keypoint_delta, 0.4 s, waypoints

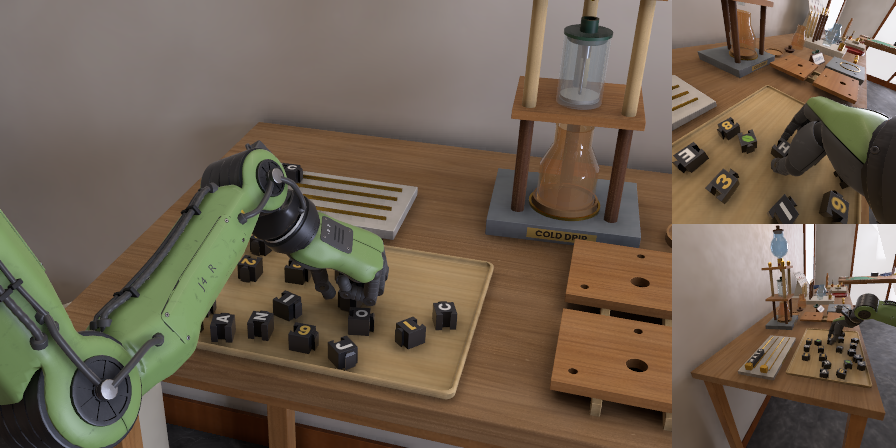R 16 572 861, 2 93 36, 100 0 -7, 20, tips 15 22 125, 15 70 126, 6 43 74, -10 41 66. Base. Camera 596, 0 49 87, 100 0 0

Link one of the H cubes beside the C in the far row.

R500500501520501498481501501t500508500i500489500m500500500r500500500 B500500500
